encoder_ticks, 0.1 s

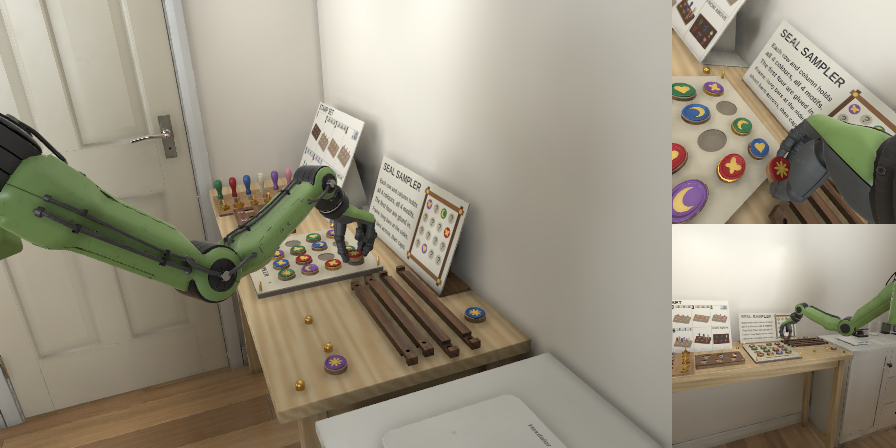R joints 40 10 69 -73 12, 683 -262 65, 0 0 -100, 96 -27 0, 33, tips 15 21 124, 24 68 125, 6 68 125, -10 42 56. Torso joints 688. Base. Camera -161 -824 561, 75 54 -39, 56 -83 -7
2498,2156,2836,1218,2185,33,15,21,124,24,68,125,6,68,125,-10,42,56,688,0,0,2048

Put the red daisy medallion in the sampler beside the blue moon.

2499,2155,2835,1220,2185,18,16,35,122,23,61,124,6,61,123,-10,42,56,688,36,1,2098
